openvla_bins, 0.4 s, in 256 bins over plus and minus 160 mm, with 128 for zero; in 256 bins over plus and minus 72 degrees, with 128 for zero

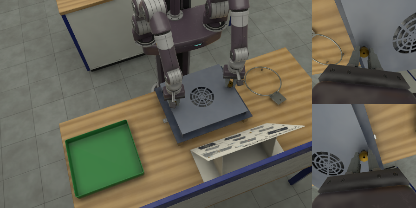R 88 -4 1304, 7 50 86, -99 14 0, 25. L 370 -101 1339, 7 50 86, -99 -5 10, 27. Base. Camera 1277, -7 -51 -86

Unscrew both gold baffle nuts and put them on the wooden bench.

127 125 123 128 128 128 0 129 125 121 128 128 128 0 128 128 128
